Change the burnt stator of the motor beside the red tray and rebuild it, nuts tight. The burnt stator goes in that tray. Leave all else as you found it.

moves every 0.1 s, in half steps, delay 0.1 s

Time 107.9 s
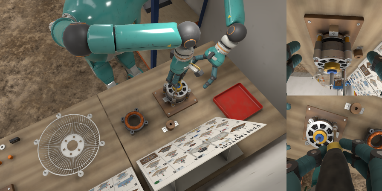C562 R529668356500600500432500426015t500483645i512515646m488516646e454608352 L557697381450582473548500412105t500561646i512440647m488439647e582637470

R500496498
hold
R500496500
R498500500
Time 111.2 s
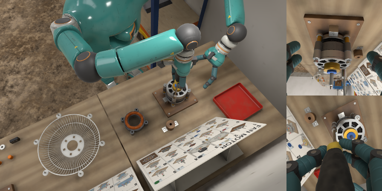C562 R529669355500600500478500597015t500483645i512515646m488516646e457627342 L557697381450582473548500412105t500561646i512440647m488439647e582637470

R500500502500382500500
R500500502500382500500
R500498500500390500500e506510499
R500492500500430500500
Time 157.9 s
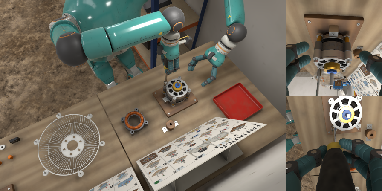C562 R520669372500600500553500415015t500483645i512515646m488516646e449612346 L557697381450582473548500412076t500549646i512456645m488457645e582637470

R502500500500380500500e506522489 Lt500492493i500512489m500511490
R502500500500380500500 Lt500491490i500511493m500510494
R500500500500380500500 Lt500487487i500510498m500509498
R500500500498380500500e506522491 Lt500489490i500511499m500506499
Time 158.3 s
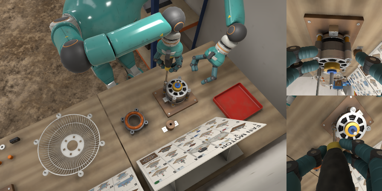C562 R520669372500600500599500488015t500483645i512515646m488516646e451617344 L557697381450582473548500412052t500540640i512471631m488471631e582637470

R502500502498380500500 Lt500492494i500505500m500505500
R502498502500378500500e509520494 Lt500495498i500505500m500505500
R500500500500380500500 Lt500495500m500505500
R500500500500380500500 Lt500495500
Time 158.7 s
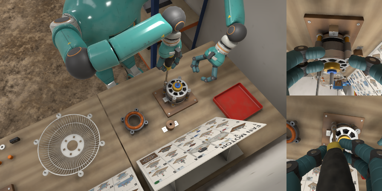C562 R520669372500600500563500578015t500483645i512515646m488516646e453624341 L557697381450582473548500412031t500528629i512480631m488479631e582637470

R500500502500380500500e507520495 Lt500493500
R500500502500380500500
R498498502498380500500 Lt500495500
R500500502498380500500e508514499 Lt500498498i500503499m500503499
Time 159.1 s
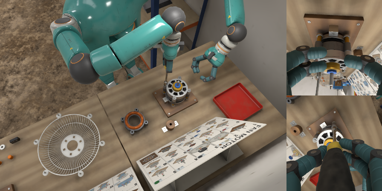C562 R520669372500600500490500599015t500483645i512515646m488516646e454627340 L557697381450582473548500412023t500522630i512482631m488482631e582637470

R500500502500388500500 Lt500499500i500501500m500501500
R500498500500428500500 Li500499500m500499500
Li500499501m500499501
R500500500500496500500 Li500499500m500499500
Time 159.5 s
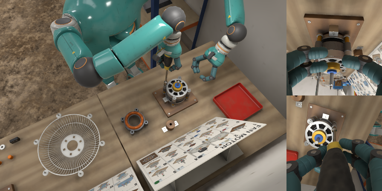C562 R520669372500600500425500566015t500483645i512515646m488516646e456631340 L557697381450582473548500412020t500520629i512483630m488483630e582637470

hold
hold
hold
R500498500e499486504
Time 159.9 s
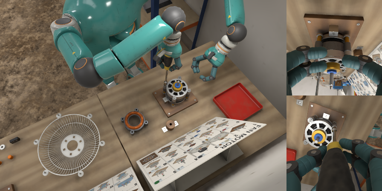C562 R520669372500600500424500565015t500483645i512515646m488516646e456631340 L557697381450582473548500412021t500520630i512482630m488482630e582637470

R500496500e491478504
R500492500e492482503
R500492500e499488504
R500490500
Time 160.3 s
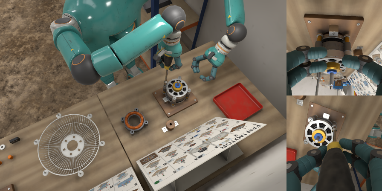C562 R520668372500600500424500565015t500483645i512515646m488516646e455628341 L557697381450582473548500412021t500520630i512482630m488482630e582637470

R500488500
R500484500
R498474498
R491464496500502500500e487472506 L498498500502500500500
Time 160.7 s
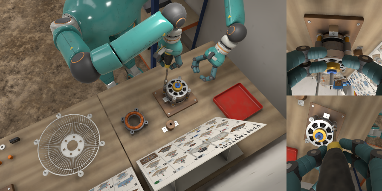C562 R520665372500600500424500565015t500483645i512515646m488516646e455626341 L557697381450582473548500412021t500520630i512482630m488482630e582637470

R469466477497514496500e457462496 L484490501513490492500
R444478457493526493500e425472479 L468482502523478482500
R422492441492536491500e405490466 L449474501534466474500
R413504432494540491500e392502464 L441472502539458469500
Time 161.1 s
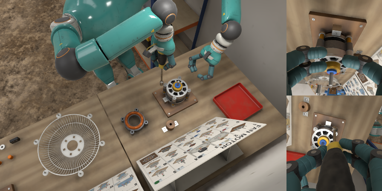C562 R510660364504600496436506577015t500483645i512515646m488516646e441620338 L551694382464591480561507421021t500520630i512482630m488482630e578627466

R410508429494542489500 L444470504536454465500
R410510429494542489500 L448478505534452463500
R408508431494542489500 L454500504527460467500
R410508431494540489500 L462522503518470474500
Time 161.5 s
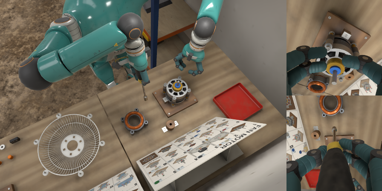C562 R493661350510599490460513591015t500483645i512515646m488516646e422622333 L542690383491599494583505444021t500520630i512482630m488482630e569614457

R412508430496540487500e380516509 L478536502510482486500
R412510430496542487500e378516520 L492536501
R410508431497542484500e383524527 L498524502
R410508431497540484500e392528533
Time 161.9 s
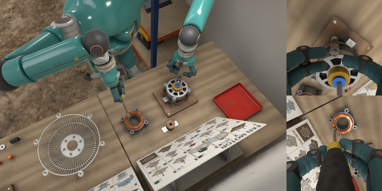C562 R473663335516597483491519598015t500483645i512515646m488516646e395626335 L538697383500600500589500454021t500520630i512482630m488482630e562611448

R413508432497538484500
R418508438500536486500
R434506451500528488500
R458504467499520492500
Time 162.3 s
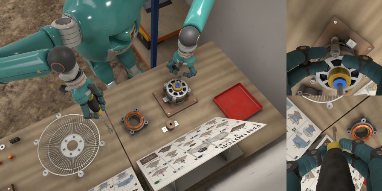C562 R455665321522595477521519596015t500483645i512515646m488516646e373632344 L538697383500600500589500454021t500520630i512482630m488482630e562611448

R479502483499510496500
L502502500
hold
L500500500
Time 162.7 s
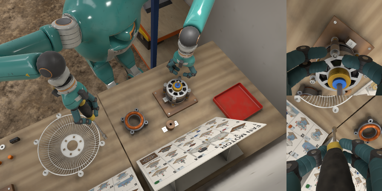C562 R451666318523594475528518594015t500483645i512515646m488516646e368633348 L538698383500600500589500454021t500520630i512482630m488482630e562611448

R500498500
hold
hold
L498500500
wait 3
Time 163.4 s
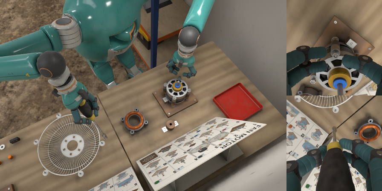C562 R451665318523594475527519594015t500483645i512515646m488516646e368633348 L538697383500600500589500454021t500520630i512482630m488482630e562611448

L500504500500480500500e491492497
L500510500500460500500
L500514500500448500500
L500516500500448502500
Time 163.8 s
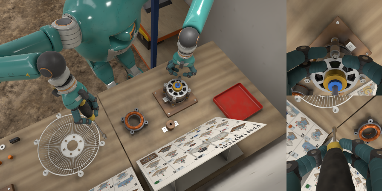C562 R451666318523594475527519594015t500483645i512515646m488516646e368633348 L538699383500600500596500472021t500520630i512482630m488482630e561610447

L500516500500466502500
L500514500500488500500
L500510500
hold
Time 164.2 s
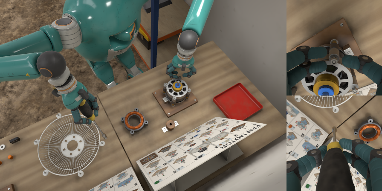C562 R451665318523594475527519594015t500483645i512515646m488516646e368633348 L538702383500600500600500492021t500520630i512482630m488482630e560610446

L500500500500500500500
hold
Lt500495500i500504500m500504500
Li500505500m500505500
Lt500495500
Lt500496500i500505500m500505500
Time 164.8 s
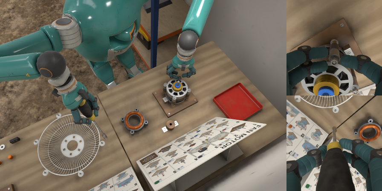C562 R451666318523594475527519594015t500483645i512515646m488516646e368633348 L538702383500600500600500492015t500516630i512485630m488485630e560610446

Lt500497500i500505500m500505500
Lt500497500i500505500m500505500
Lt500496500i500505500m500505500
Lt500499500i500505500m500499500
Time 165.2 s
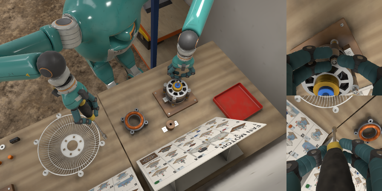C562 R451666318523594475527519594015t500483645i512515646m488516646e368633348 L538702383500600500600500492005t500512630i512491630m488490631e560610446

Lt500500499i500500499m500501499
Lt500499498i500500499m500503498
L500500500500494500500t500498498i500500499
L498500500500470500500e504504499
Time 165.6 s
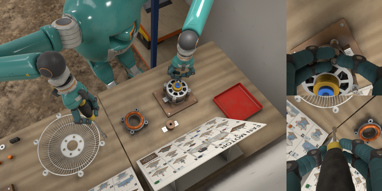C562 R451666318523594475527519594015t500483645i512515646m488516646e368633348 L538702383500600500600500492003t500512629i512493630m488490631e560610446

L498498500500450500500t500497499
L500492500500462500500i500501500m500504499
L500484500
L500480500i500501500m500505498
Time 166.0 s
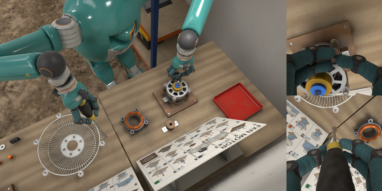C562 R451666318523594475527519594015t500483645i512515646m488516646e368633348 L537702383500600500599500517003t500511629i512493629m488490631e559610446

L500482500
L500490500t500497498
hold
hold
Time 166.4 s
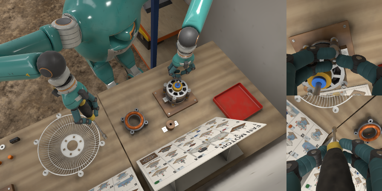C562 R451666318523594475527519594015t500483645i512515646m488516646e368633348 L537698383500600500598500518002t500511630i512494629m488490631e559608447

L500484498
L500468500
L499454504500506500500e512500520
L496452513500516500500e519504527
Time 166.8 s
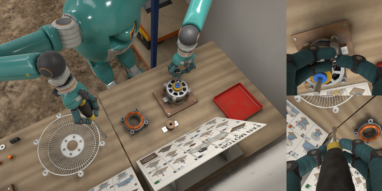C562 R451666318523594475527519594015t500483645i512515646m488516646e368633348 L537695383500600499598500518002t500511630i512494629m488490631e559607448

L494468521500536500500
L489488530500558500500
L486502535502568500500
L486504537500570500500
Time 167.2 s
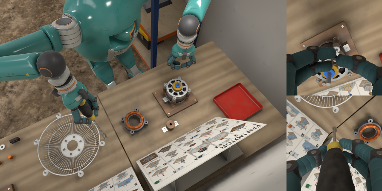C562 R451665318523594475527519594015t500483645i512515646m488516646e368633348 L536688388500600499600500492002t500511630i512494629m488490631e563608454

L486504537500570500500
L486508537500570500500
L488512533500570500500e513510518
L489516530500568500500e511508514
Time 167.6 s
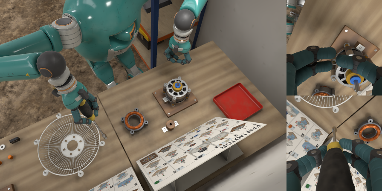C562 R451665318523594475527519594015t500483645i512515646m488516646e368633348 L533689396500600500582500442002t500511630i512494629m488490631e567611459

L487526531500556500500t500497499m500506497
L487538531500540500500
L490564524500522500500
L493584518
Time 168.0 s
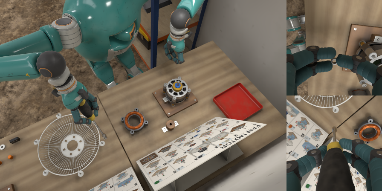C562 R451665318523594475527519594015t500483645i512515646m488516646e368633348 L531695402500600500551500414002t500511630i512494629m488490631e570614461

L494594513
L496592511500500502500e509538470
L496588511e505536469
L496576509
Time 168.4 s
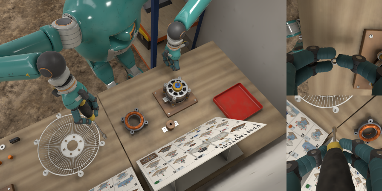C562 R451665318523594475527519594015t500483645i512515646m488516646e368633348 L530714405500600500548500412002t500512630i512494629m488491631e572622455

L497556507
L498534502
L500522502
L500516500
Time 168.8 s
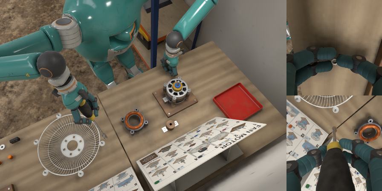C562 R451665318523594475527519594015t500483645i512515646m488516646e368633348 L529727406500600500548500412002t500512630i512494629m488491631e573628451

hold
L500502500
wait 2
Lt500499499m500503498
Lt500499500m500501500
Lt500502500i500498500m500498500
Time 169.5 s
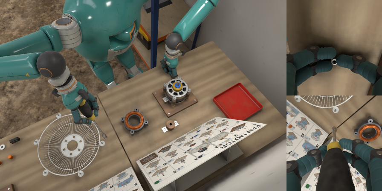C562 R451666318523594475527519594015t500483645i512515646m488516646e368633348 L529729406500600500548500412003t500512630i512494629m488490631e573629450

Lt500503500i500497500m500497500
Lt500505500i500495500m500495500
Lt500509501i500490501m500492500
Lt500509501i500491501
Lt500508501i500493501
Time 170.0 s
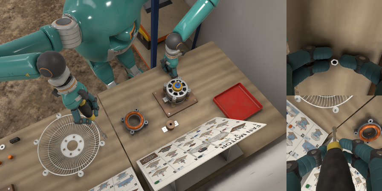C562 R451666318523594475527519594015t500483645i512515646m488516646e368633348 L529729406500600500548500412014t500517630i512488630m488485631e573629450

Lt500505500
Lm500500499
L500492500i500499500
L502478498t500499500
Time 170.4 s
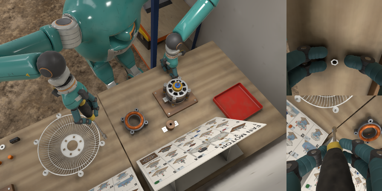C562 R451666318523594475527519594015t500483645i512515646m488516646e368633348 L529729406500600500548500412024t500523630i512483631m488482631e573629450

L503452493t500496500
L506428489
L509408484e491452532
L511396482e485448531
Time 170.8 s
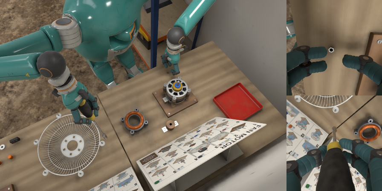C562 R451665318523594475527519594015t500483645i512515646m488516646e368633348 L530717405500600500548500412021t500520630i512482631m488482630e573625454

L512394474
L516400465500500498500
L524420451500516498500
L530446440500544500500
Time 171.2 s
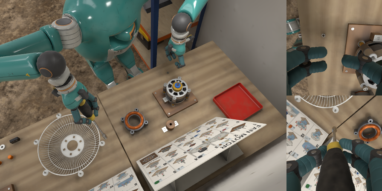C562 R451665318523594475527519594015t500483645i512515646m488516646e368633348 L534693397500600499544500410020t500519629i512482631m488482630e570615459

L534472427500566500500
L540488416500574498500
L543494409500576498500e485528438
L542496407498574498500
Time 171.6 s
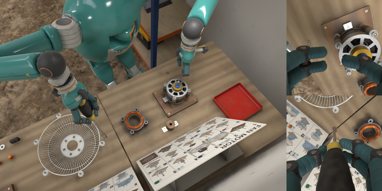C562 R451665318523594475527519594015t500483645i512515646m488516646e368633348 L540688382499600501501501400020t500519629i512482631m488482630e569619452

L538508416498566498500
L531530436498554498500
L521542458498536498500
L509546480498516498500
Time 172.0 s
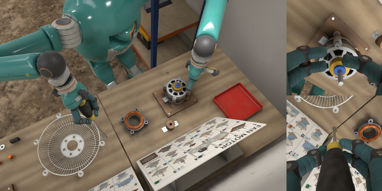C562 R451666318523594475527519594015t500483645i512515646m488516646e368633348 L548692366499600501457500410020t500519629i512482631m488482630e565627439

L503536495
L500518502
hold
hold
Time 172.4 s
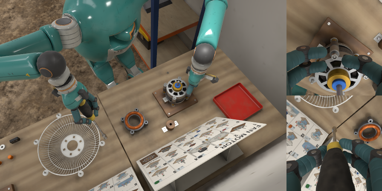C562 R451665318523594475527519594015t500483645i512515646m488516646e368633348 L548698365499600500454500411020t500519629i512482631m488482630e565631436

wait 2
L498508498500518500500
L495518497500532500500
L498522498500526500500
L500516500500512500500
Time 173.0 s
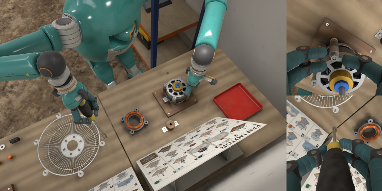C562 R451666318523594475527519594015t500483645i512515646m488516646e368633348 L548700364499600500442500419020t500519629i512482631m488482630e565633436

L500510500
hold
hold
hold
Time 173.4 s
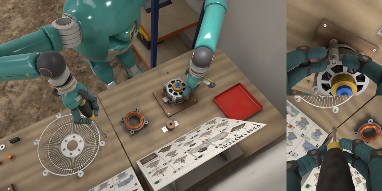C562 R451666318523594475527519594015t500483645i512515646m488516646e368633348 L548702364500600500439500420020t500519629i512482631m488482630e565634435

L500500502t500496500i500505500m500505500
hold
Lt500496500i500505500
Lt500496500i500505500m500505500
Li500505500m500505500
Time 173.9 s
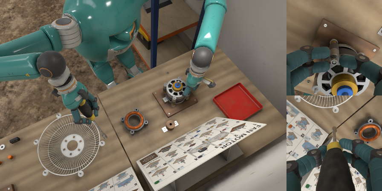C562 R451666318523594475527519594015t500483645i512515646m488516646e368633348 L548702364500600500440500420012t500515630i512487631m488487630e566634436

Lt500497500i500505500
Lt500496500i500505500m500505500
Lt500496500i500505500m500500501
Lt500500499i500500499m500501499
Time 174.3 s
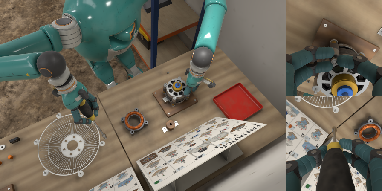C562 R451665318523594475527519594015t500483645i512515646m488516646e368633348 L548702364500600500440500420003t500512630i512493631m488491631e566634436

Lt500499498i500500499m500502498
Li500500499m500503498
Lt500497498i500502499m500504498
L500500500500484500500
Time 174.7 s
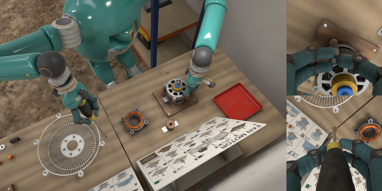C562 R451666318523594475527519594015t500483645i512515646m488516646e368633348 L548702364500600500440500420002t500511629i512493630m488491630e566634436

L500498502500458500500t500498499m500503499
L500494502500454500500e494482501
L500486502500474500500
L500482500
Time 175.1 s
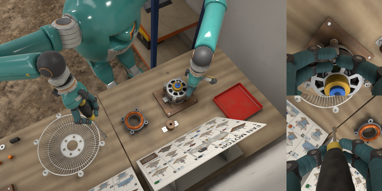C562 R451665318523594475527519594015t500483645i512515646m488516646e368633348 L548701365500600500461500408001t500511629i512495629m488491630e565632436

L500482500
L500486500500500500500
L500492500
hold
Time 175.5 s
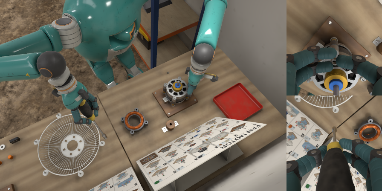C562 R451666318523594475527519594015t500483645i512515646m488516646e368633348 L548698365500600500462500407001t500511629i512495629m488491630e565630436

hold
hold
L500484500
L498466502500498500500
L492452512500490500500m500504498
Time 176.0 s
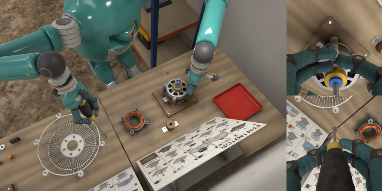C562 R451666318523594475527519594015t500483645i512515646m488516646e368633348 L548695365500600500462500407001t500511629i512495629m488491630e564629437

L481450528500478500500
L461468554500456500500
L441494578502436502500
L433506591502426502500
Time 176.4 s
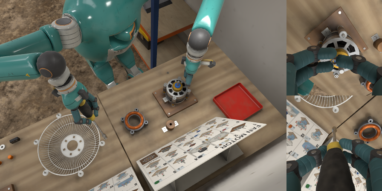C562 R451666318523594475527519594015t500483645i512515646m488516646e368633348 L542688373500600500486500401000t500511629i512495629m488492630e565622442

L435508591500426502500e503458550
L439520582500428502500e497462539
L446536573502436502500
L459560556502460502500
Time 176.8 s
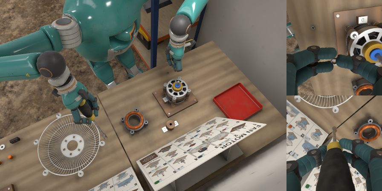C562 R451665318523594475527519594015t500483645i512515646m488516646e368633348 L527693393501600499543499410000t500511629i512495629m488492630e566613453

L473580539
L481596528
L485598519500500502500e504536467
L486594515e502540463
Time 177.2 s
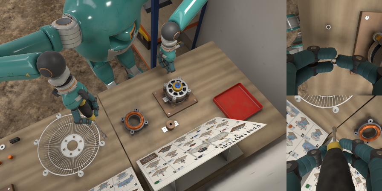C562 R451666318523594475527519594015t500483645i512515646m488516646e368633348 L523709399500600500549500413000t500511629i512495629m488492630e567617450

L488586514e500542464
L492564512e499532474
L495540507e499518484
L498526502
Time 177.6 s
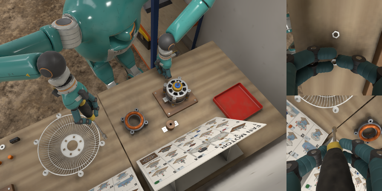C562 R451666318523594475527519594015t500483645i512515646m488516646e368633348 L521726402500600500549500413000t500511629i512495629m488492630e567626442

L500518500
L500510500
hold
hold
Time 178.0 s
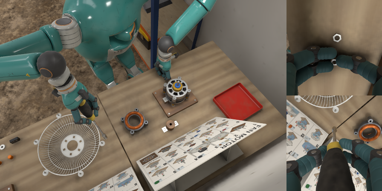C562 R451666318523594475527519594015t500483645i512515646m488516646e368633348 L521729402500600500549500413000t500511629i512495629m488492630e567627441

hold
Lt500499500m500502499
Lt500500501m500501500
Lt500502500i500498500m500498500
Lt500503499i500497500m500497500
Lt500504499i500495500m500496500
